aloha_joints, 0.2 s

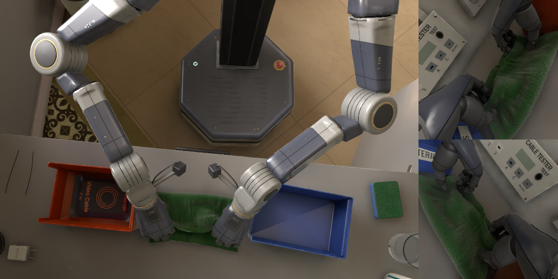R joints 54 65 -93 81 59 -46 9, 580 -225 20, 2 -3 -100, 92 40 1, 22, tips 16 29 124, 21 64 125, 4 67 125, -12 61 122, -27 63 109. L joints 5 56 -69 64 34 -57 24, 589 -66 20, 3 3 -100, -85 53 -1, 22, tips 16 -29 124, 21 -64 125, 4 -66 125, -13 -61 122, -28 -63 109. Torso joints 559. Camera 562 -104 1067, -18 -1 -98, -2 100 0
[0.085, 0.982, -1.206, 1.123, 0.600, -1.002, 0.425, 0.23, 0.016, -0.029, 0.124, 0.021, -0.064, 0.125, 0.004, -0.066, 0.125, -0.013, -0.061, 0.122, -0.028, -0.063, 0.109, 0.939, 1.138, -1.631, 1.422, 1.021, -0.810, 0.156, 0.23, 0.016, 0.029, 0.124, 0.021, 0.064, 0.125, 0.004, 0.067, 0.125, -0.012, 0.061, 0.122, -0.027, 0.063, 0.109, 0.559]

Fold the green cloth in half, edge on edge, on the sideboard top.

[0.085, 0.982, -1.207, 1.123, 0.600, -1.001, 0.425, 0.18, 0.015, -0.032, 0.123, 0.021, -0.061, 0.124, 0.004, -0.064, 0.124, -0.013, -0.060, 0.122, -0.028, -0.062, 0.109, 0.939, 1.138, -1.632, 1.422, 1.021, -0.809, 0.155, 0.18, 0.015, 0.033, 0.123, 0.021, 0.061, 0.124, 0.004, 0.065, 0.125, -0.013, 0.061, 0.122, -0.027, 0.063, 0.109, 0.559]
